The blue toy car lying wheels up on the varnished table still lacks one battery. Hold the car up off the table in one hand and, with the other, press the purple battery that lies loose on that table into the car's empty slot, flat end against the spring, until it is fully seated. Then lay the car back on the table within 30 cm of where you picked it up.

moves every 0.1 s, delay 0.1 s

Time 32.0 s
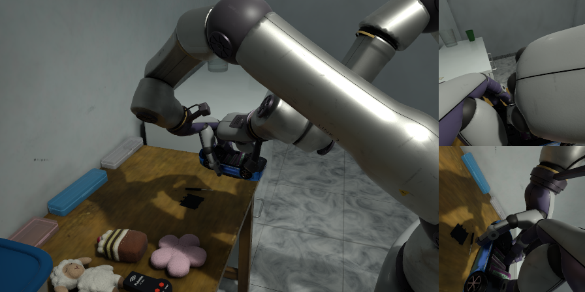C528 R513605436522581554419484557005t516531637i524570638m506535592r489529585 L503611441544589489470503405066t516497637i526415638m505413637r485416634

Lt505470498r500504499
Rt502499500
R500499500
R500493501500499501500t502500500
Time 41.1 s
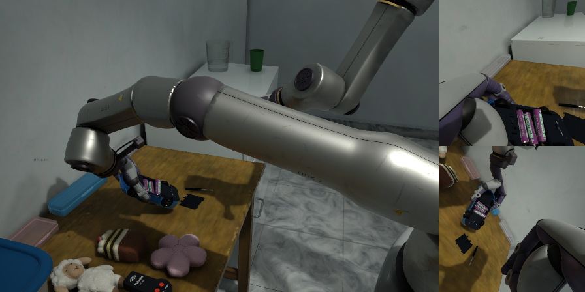C528 R517601443500587550405485527000t523548588i522552637m506536599r489530588 L448633442540590519543500410066t517496637i526413638m505413638r486420634

L499509500r500502500
Lr500504499
L500500500
Lr500499500
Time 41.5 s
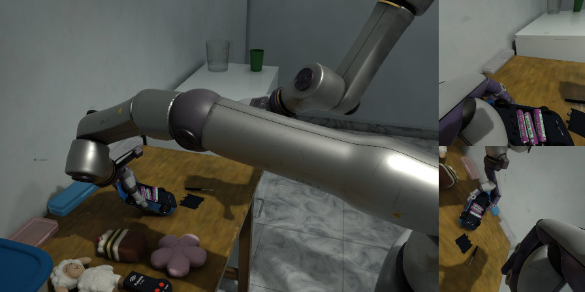C528 R517601443500587550405485527000t523548588i522552637m506536599r489530588 L448637442540590519544500410066t517496637i526413638m505413638r486422633

hold
L500502500
L500504500
L500506500t502471498i498520497r500501500
L501506500
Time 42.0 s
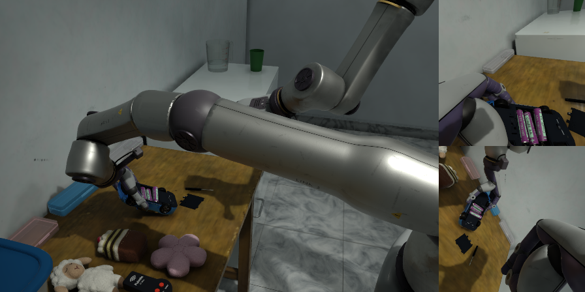C528 R517601443500587550405485527000t523548588i522552637m505536599r489530588 L448637442540590519544500410066t518496637i526413638m505413638r486419633

L501507500
L500507500
L500507500t500471498r500499500
L500506500
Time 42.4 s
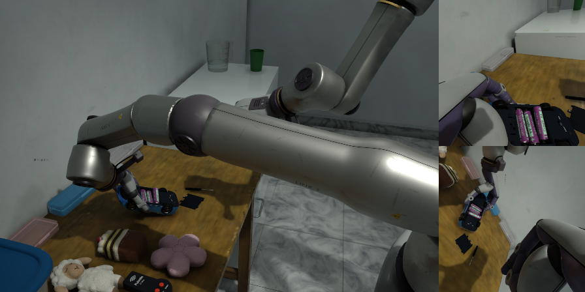C528 R517601443500587550405485527000t523548588i522552637m505536599r489530588 L448640442540589519544499410066t518496637i526413638m506413638r486420633

L500506501
L500507501m500509497r500502500
L500507501
L500507500
